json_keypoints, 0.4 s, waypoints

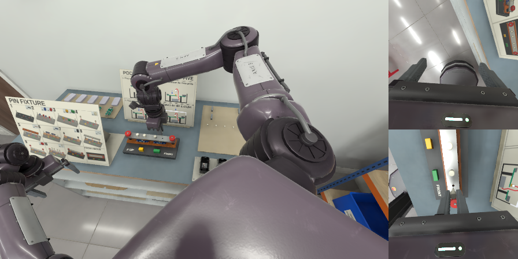R 496 -275 134, 0 0 -100, 55 -84 0, 12. L 621 129 106, 0 0 -100, 0 -100 0, 110. Base. Head -49 52. Camera 107 -58 681, 40 -47 -79, -76 -65 0
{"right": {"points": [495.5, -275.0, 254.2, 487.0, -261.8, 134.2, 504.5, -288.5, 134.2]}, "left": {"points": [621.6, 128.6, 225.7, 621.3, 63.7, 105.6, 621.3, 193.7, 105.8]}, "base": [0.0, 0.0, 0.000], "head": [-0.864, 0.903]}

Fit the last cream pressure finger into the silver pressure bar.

{"right": {"points": [494.4, -276.3, 250.2, 489.5, -268.1, 130.1, 500.4, -284.9, 130.2]}, "left": {"points": [621.1, 127.9, 226.5, 621.0, 63.0, 106.4, 621.0, 193.0, 106.6]}, "base": [-0.2, -0.1, 0.000]}
